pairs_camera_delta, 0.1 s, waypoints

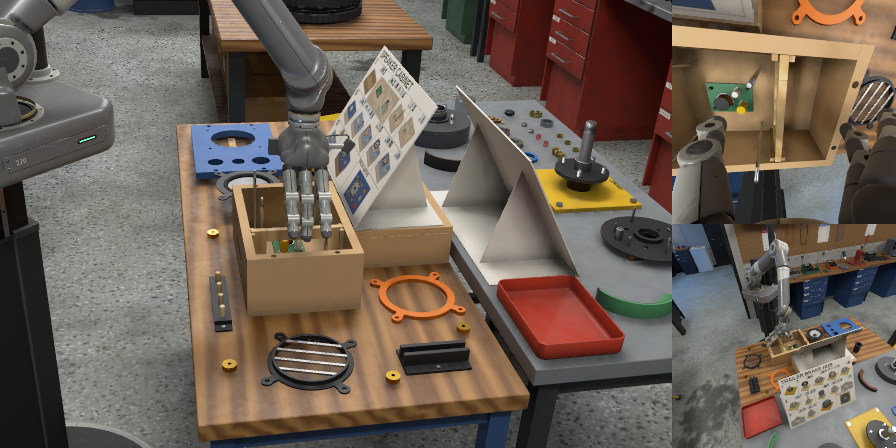R -73 -20 1605, -7 94 35, 21 35 -91, 152, tips 0 -92 176, 30 120 161, 0 90 178, -30 120 161. Base. Camera 1694, 5 -88 -47

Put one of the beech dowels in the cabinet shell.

position x=-3 y=-1 z=-8 rotation rx=-0.2 ry=+0.1 rz=-0.3 grip=-9 thumb thumb_x=+0 thumb_y=+9 thumb_z=+0 index index_x=+0 index_y=+4 index_z=-3 middle middle_x=+0 middle_y=-10 middle_z=+0 ring ring_x=+0 ring_y=+4 ring_z=-4 | base forward=+0 left=+0 turn_left=+0.0
